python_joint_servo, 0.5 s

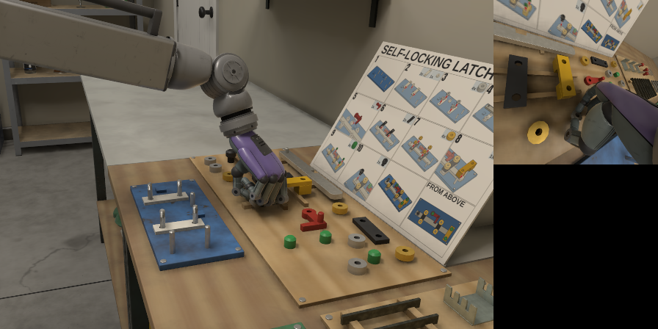R joints -67 76 223 -23 -64 56, 378 646 1, -19 -14 -97, 93 29 -22, 0, tips 18 33 103, 19 61 103, 7 33 78, -8 30 72, -17 31 63. Torso joints 705. Base. Camera 907 59 376, -64 68 -35, 72 69 3
arm.servo_j([-1.169, 1.319, 0.223, -0.403, -1.120, 0.978])
arm.gripper.move(0.000)
arm.move_thumb(0.018, 0.033, 0.103)
arm.move_index(0.019, 0.061, 0.103)
arm.move_middle(0.007, 0.033, 0.078)
arm.move_ring(-0.008, 0.030, 0.072)
arm.move_little(-0.017, 0.031, 0.063)
torso.move(0.705)
base.move(0.000, 0.000, 0.000)

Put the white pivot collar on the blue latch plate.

arm.servo_j([-1.168, 1.347, 0.215, -0.394, -1.137, 0.959])
arm.gripper.move(0.001)
arm.move_thumb(0.018, 0.034, 0.102)
arm.move_index(0.019, 0.059, 0.103)
arm.move_middle(0.006, 0.033, 0.078)
arm.move_ring(-0.009, 0.029, 0.069)
arm.move_little(-0.017, 0.031, 0.064)
